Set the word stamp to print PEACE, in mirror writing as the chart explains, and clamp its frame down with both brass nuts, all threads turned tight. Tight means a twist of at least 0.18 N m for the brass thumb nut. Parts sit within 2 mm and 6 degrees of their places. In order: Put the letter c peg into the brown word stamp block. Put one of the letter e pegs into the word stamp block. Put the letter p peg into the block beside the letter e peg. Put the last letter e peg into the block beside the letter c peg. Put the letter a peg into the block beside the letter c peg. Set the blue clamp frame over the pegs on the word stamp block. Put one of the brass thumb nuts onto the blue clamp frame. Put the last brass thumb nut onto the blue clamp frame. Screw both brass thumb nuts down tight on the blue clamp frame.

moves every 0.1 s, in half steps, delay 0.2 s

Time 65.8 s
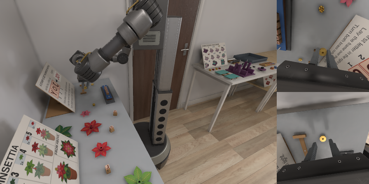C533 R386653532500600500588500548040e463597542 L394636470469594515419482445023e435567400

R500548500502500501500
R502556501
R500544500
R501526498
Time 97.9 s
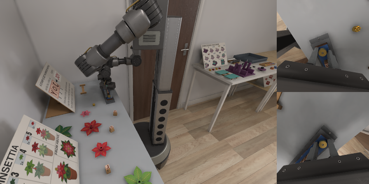C533 R420655513500600500512500599031e492602539 L439655468499600500401500511031e432565411

R500498500500462500500 L500500500500462500500e497496501
hold
hold
L500500500
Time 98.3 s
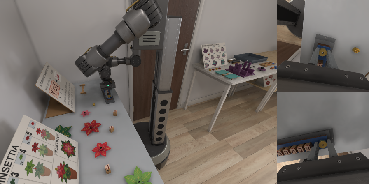C533 R420655513500600500458500591025e491602537 L439655468500600500409500458023e432565411

hold
hold
R500500500500548500500 L500500500500550500500
R500500500500594500500 L500500500500600500500
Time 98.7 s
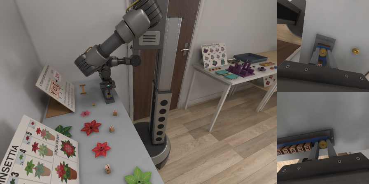C533 R420655513500600500458500591025e491602537 L439655468500600500410500457023e432565411

R500500500499618502500 L500500500500628500500
R500500500499622502500 L498500499500632500500e473460522
R500500500500620500500 L497500501500632500500
R500500500500620500500 L497500501500632500500
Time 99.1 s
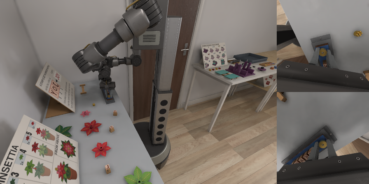C533 R420655513500600500517500599025e492602539 L439655468500600500402500520023e429561413

R500500500500622500500 L499500502500632500500e478462530
R498500499500622500500 L499500502500632500500
R498500499500622500500 L499500502500632500500e489478519
R498500499500622500500 L499500502500630500500e498496506
